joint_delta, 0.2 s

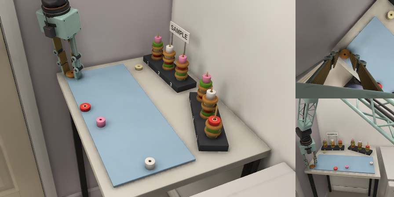R joints 36 56 88 -5 30 25, 761 -550 37, 7 -10 -99, -83 -55 0, 49. Torso joints 222. Camera -300 -356 659, 73 -36 -58, -42 -91 2

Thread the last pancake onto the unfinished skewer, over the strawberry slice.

R500500500500500500496
